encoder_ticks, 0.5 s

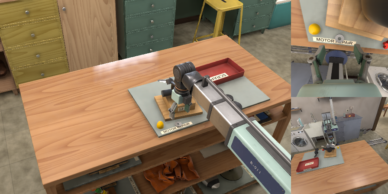R joints -2 93 96 97 0 -93 -7, 702 28 84, 0 0 -100, 16 -99 0, 74. Torso joints 584. Base. Camera -148 598 1044, 69 -32 -65, -42 -91 1
2020,3110,96,97,2048,988,1969,74,584,0,0,2048

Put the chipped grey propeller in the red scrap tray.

2033,3233,117,118,2049,861,1536,74,584,0,0,2048
